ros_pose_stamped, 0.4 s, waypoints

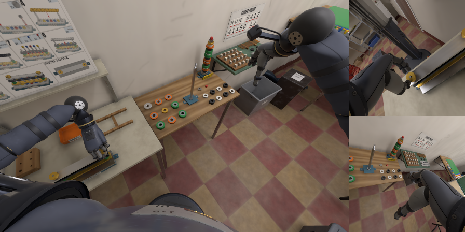R 599 -200 1188, 0 0 -100, 100 0 0, 96, tips 15 -12 123, 21 106 124, 4 106 125, -13 107 122, -28 104 102. L 289 376 924, 0 -1 -100, 80 60 0, 24, tips 8 -32 121, 24 -72 126, 7 -71 125, -10 -40 64, -21 -40 58. Base. Camera 120 10 1521, 57 11 -82, 18 -98 0
right_pose: {position: {x: 0.5986, y: -0.1999, z: 1.1880}, orientation: {x: -0.707, y: -0.707, z: -0.001, w: 0.001}}
right_gripper: {position: 0.0960}
right_thumb: {thumb_x: 0.0150, thumb_y: -0.0120, thumb_z: 0.1231}
right_index: {index_x: 0.0211, index_y: 0.1056, index_z: 0.1242}
right_middle: {middle_x: 0.0040, middle_y: 0.1063, middle_z: 0.1253}
right_ring: {ring_x: -0.0125, ring_y: 0.1067, ring_z: 0.1216}
right_little: {little_x: -0.0281, little_y: 0.1044, little_z: 0.1022}
left_pose: {position: {x: 0.2887, y: 0.3758, z: 0.9235}, orientation: {x: 0.449, y: 0.894, z: -0.001, w: 0.003}}
left_gripper: {position: 0.0241}
left_thumb: {thumb_x: 0.0081, thumb_y: -0.0324, thumb_z: 0.1212}
left_index: {index_x: 0.0237, index_y: -0.0715, index_z: 0.1256}
left_middle: {middle_x: 0.0067, middle_y: -0.0715, middle_z: 0.1251}
left_ring: {ring_x: -0.0100, ring_y: -0.0403, ring_z: 0.0644}
left_little: {little_x: -0.0213, little_y: -0.0395, little_z: 0.0580}
base: {forward: 0.0000, left: 0.0000, turn_left: 0.000}

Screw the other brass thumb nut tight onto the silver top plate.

right_pose: {position: {x: 0.5997, y: -0.1973, z: 1.1879}, orientation: {x: -0.707, y: -0.707, z: 0.000, w: 0.000}}
left_pose: {position: {x: 0.2904, y: 0.3808, z: 0.9253}, orientation: {x: 0.444, y: 0.896, z: 0.000, w: 0.000}}
left_gripper: {position: 0.0380}
left_thumb: {thumb_x: 0.0160, thumb_y: -0.0205, thumb_z: 0.1251}
left_index: {index_x: 0.0237, index_y: -0.0723, index_z: 0.1256}
left_middle: {middle_x: 0.0068, middle_y: -0.0722, middle_z: 0.1252}
left_ring: {ring_x: -0.0100, ring_y: -0.0403, ring_z: 0.0664}
left_little: {little_x: -0.0210, little_y: -0.0396, little_z: 0.0583}
base: {forward: 0.0000, left: 0.0000, turn_left: 0.001}
